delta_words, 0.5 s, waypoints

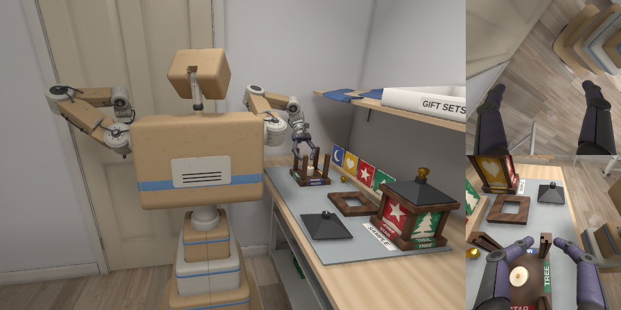R 328 398 988, 4 62 -78, -100 -4 -8, 32, tips 0 -24 146, 0 25 147. L -485 414 1032, 0 100 -1, 78 -1 -62, 126, tips 0 75 146, 0 -74 147. Base. Camera 543, 0 36 93, 100 1 0

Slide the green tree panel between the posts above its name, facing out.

R right 4 up 23 near 2 tipnear 1 cw 1 close 17t500505499i500492498 B500500500
